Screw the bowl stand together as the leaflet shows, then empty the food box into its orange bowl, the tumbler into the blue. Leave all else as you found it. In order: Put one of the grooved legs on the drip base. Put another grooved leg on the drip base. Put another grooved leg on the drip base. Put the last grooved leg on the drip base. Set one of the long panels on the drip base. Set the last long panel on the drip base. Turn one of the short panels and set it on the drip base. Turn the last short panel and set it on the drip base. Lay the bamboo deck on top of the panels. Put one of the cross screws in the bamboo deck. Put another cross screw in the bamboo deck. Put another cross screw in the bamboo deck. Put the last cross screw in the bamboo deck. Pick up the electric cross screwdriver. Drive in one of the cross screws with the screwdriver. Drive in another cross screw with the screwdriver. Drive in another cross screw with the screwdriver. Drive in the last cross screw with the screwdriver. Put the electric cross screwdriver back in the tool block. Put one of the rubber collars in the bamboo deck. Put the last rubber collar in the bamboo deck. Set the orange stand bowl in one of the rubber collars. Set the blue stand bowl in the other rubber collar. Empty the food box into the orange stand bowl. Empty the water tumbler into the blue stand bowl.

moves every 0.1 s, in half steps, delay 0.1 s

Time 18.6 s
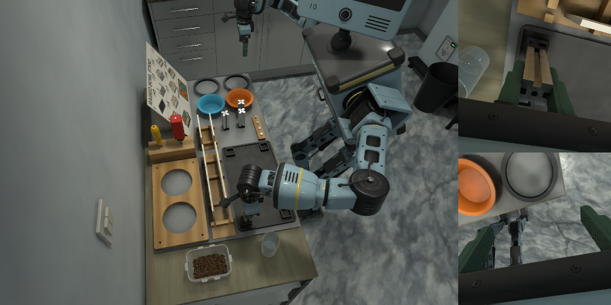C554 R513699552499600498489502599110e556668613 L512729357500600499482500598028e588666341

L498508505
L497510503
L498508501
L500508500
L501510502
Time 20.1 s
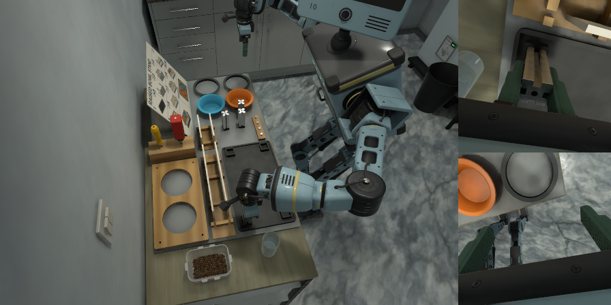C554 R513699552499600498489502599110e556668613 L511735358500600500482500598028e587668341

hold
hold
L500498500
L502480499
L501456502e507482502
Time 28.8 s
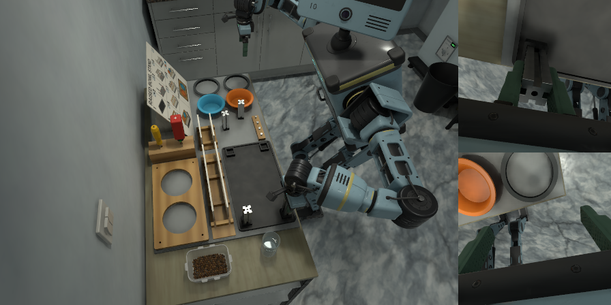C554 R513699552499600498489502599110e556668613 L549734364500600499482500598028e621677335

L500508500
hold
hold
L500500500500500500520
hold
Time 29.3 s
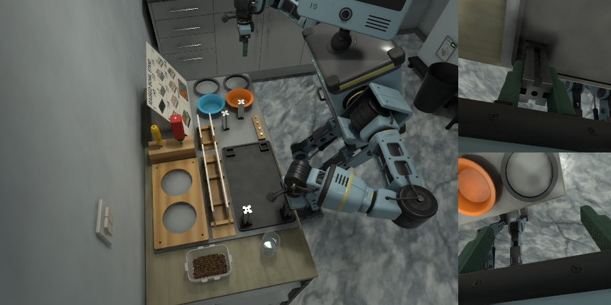C554 R513699552499600498489502599110e556668613 L549735364500600500482500598030e621677335

hold
hold
L500498500
L500480500
L499454503
L496426508
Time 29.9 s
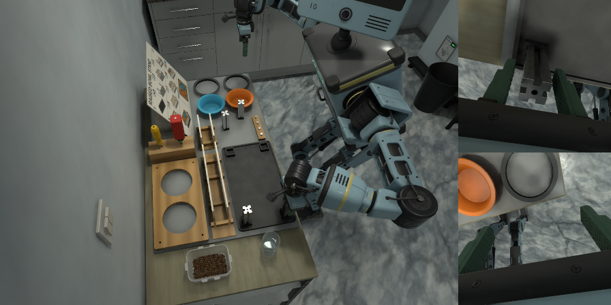C554 R513699552499600498489502599110e556668613 L549733364500600499482501598048e621677335

L489412517
L474430545500498500500
L458458579
L449482597499498498500e405444513
L446494600499496498512e399444519
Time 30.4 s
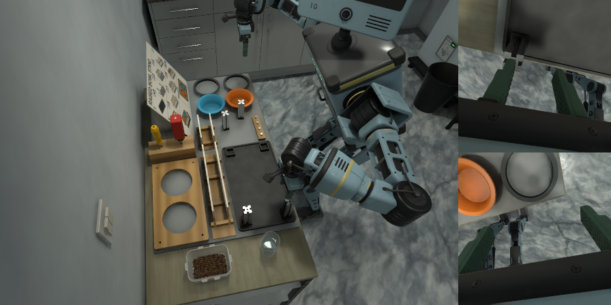C554 R513699551499600498489502599110e556668613 L544716374499600499481501598048e611671336

L446496598e398446530
L446498600503496501500
L446496600
L446498598500498500500
L446498600500498500500e402466565
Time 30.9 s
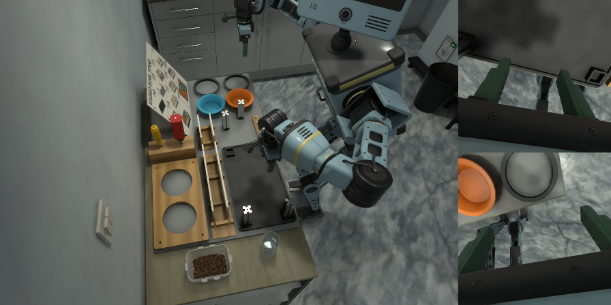C554 R513699552499600498489502599110e556668613 L530714401500600499478501598060e583657345

L446498600501496502500e410470570
L446498600e416476574
L448498597503496501500e422484579
L446496600e428488583
L448498599500498500500e433492587
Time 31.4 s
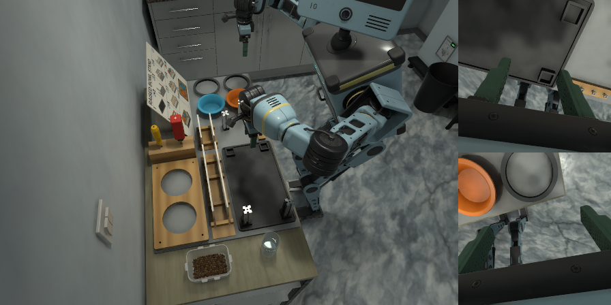C554 R513699552499600498489502599110e556668613 L516714429500600499475501597060e559650364

L446498600501498502500e438494594
L444496600501496502500
L446498598
L448498597501498502500
L448506593501496502500
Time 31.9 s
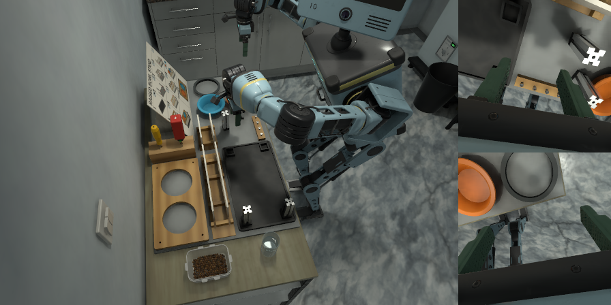C554 R513699552499600498489502599110e556668613 L503713456501600500473501596060e543650390

L454518584e471518597
L469532556
L485538522
L494528502
hold
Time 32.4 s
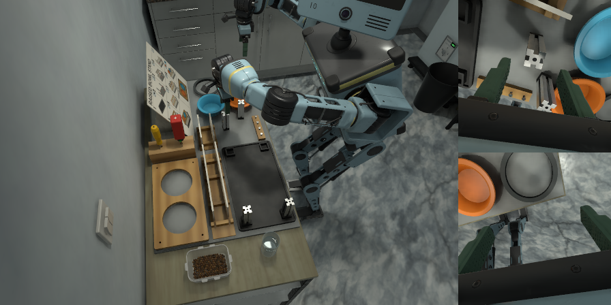C554 R513699552499600498489502599110e556668613 L494719474501600500471500596060e536655410

L500500500
hold
L500504500
L499518498
L501538497
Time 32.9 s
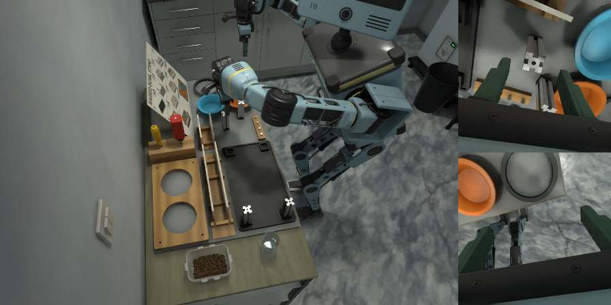C554 R513699552499600498489502599110e556668613 L493721474500600500471500596060e536656410

L502552499
L500556500e494526502
L500552500e496518506
L500544500e497518503
L500526500
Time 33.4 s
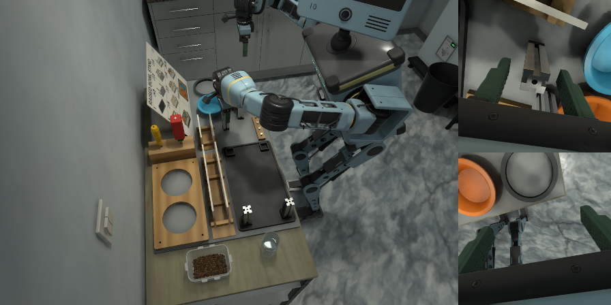C554 R513699552499600498489502599110e556668613 L493734474500600500471500596060e535663410

hold
L500500500
R500500500 L500500500500500500460
L500500500500500500460
L500500500500500500460
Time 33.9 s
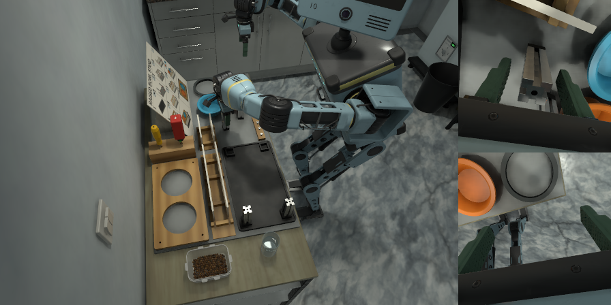C554 R513699552499600498489502599110e556668613 L493736474500600500471500596051e535664410

L500500500500500500463
hold
hold
L500498500
L499482498
L500462494
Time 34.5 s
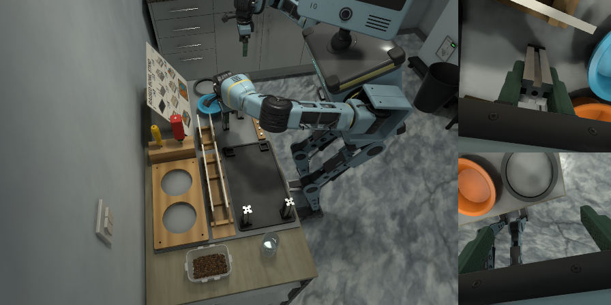C554 R513699552499600498489502599110e556668613 L493735474500600500471500596028e535663410

L504442475500502500500
L508436451500504500500
L512450426500506500500
L514472408499508498500e527476420
L515484399499510498500e533482414
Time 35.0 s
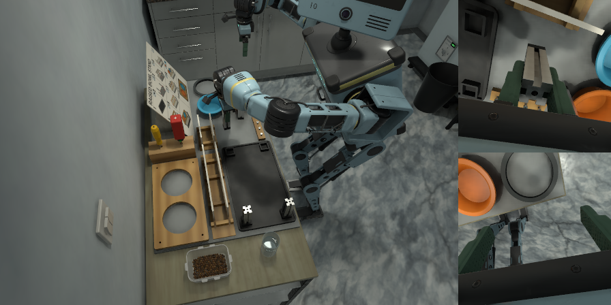C554 R513699552499600498489502599110e556668613 L495723462500600500474500597028e538657400

L515490399499510498500e536492415
L515506410500508500500e531504427
L511526424500506500500e526512442
L508538451
L503536480500502500500
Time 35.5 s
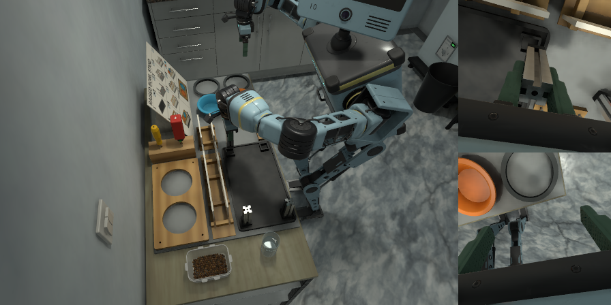C554 R513699551499600498489502599110e556668613 L498725438500600500482500598028e546656379

L501526497
hold
hold
hold
L499502498
L499506498
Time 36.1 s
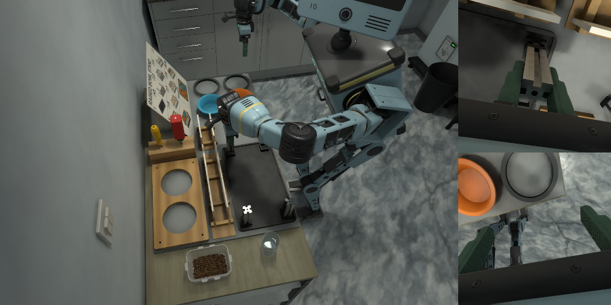C554 R513699552499600498489502599110e556668613 L498729437500600500482500598028e546659377

L500510500
L500510500
L500510500
L500510500
L500512500
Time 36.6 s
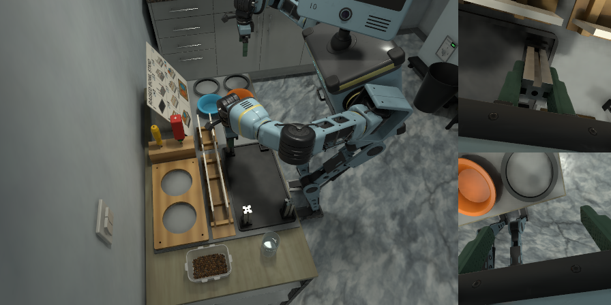C554 R513699552499600498489502599110e556668613 L498732437500600500482500598028e546660377

L500512500
L500512500
L500510500
L500508500
L500504500
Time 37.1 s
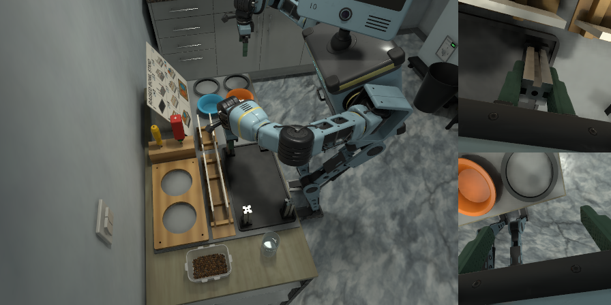C554 R513699552499600498489502599110e556668613 L498735437500600500482500598028e546662377

hold
hold
L500502500500500500520
hold
L500502500
hold
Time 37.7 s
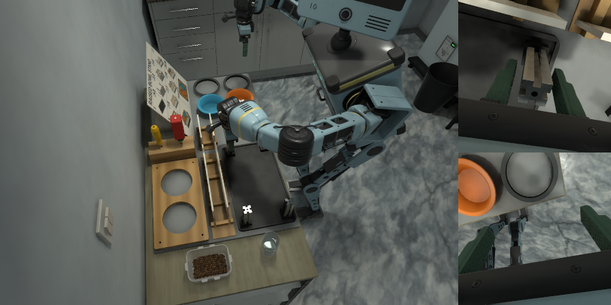C554 R513699552499600498489502599110e556668613 L498735437500600500482500598048e546662377

L500494500
L500474500
L501450502e504472501
L502424506e508460504
L505416520500502500500e503458514
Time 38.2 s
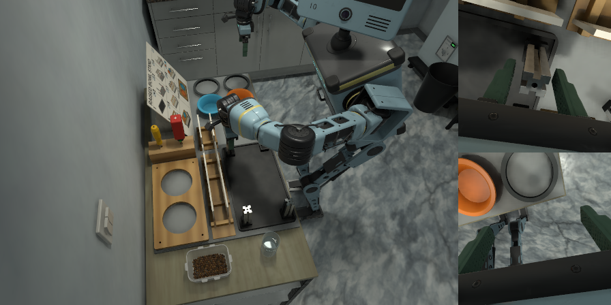C554 R513699551499600498489502599110e556668613 L498730437500600500482500598048e546659377

L512434551500504500500e492464532
L517458583500506500500e482472551
L523478600499508498500e474484564
L522490603499510498512e472490571
L522496605500510500500e474494575
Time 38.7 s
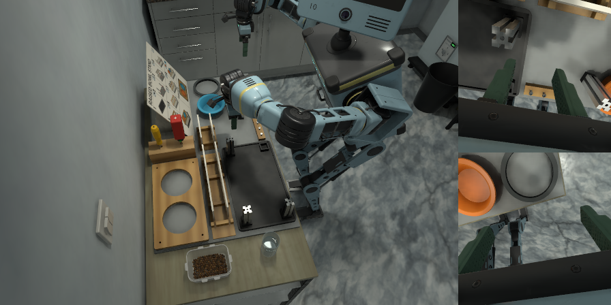C554 R513699552499600498489502599110e556668613 L502715452500600500486500599048e544651387

L522496605500510500500e478496576
L524496602500508500500e481498579
L524496602501508502500e485496584
L522508596500508500500e488504581
L517522579500508500500e492510567
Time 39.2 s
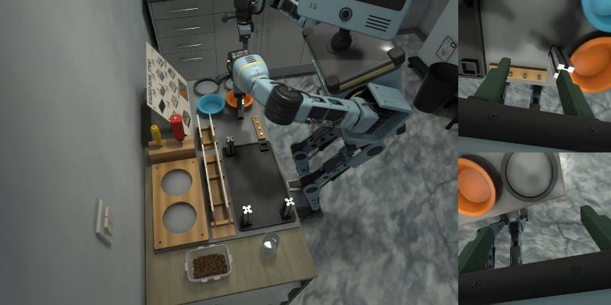C554 R513699552499600498489502599110e556668613 L510714483500600499496501600060e538650413

L509532543
L504534518
L501520502
L500506500
hold
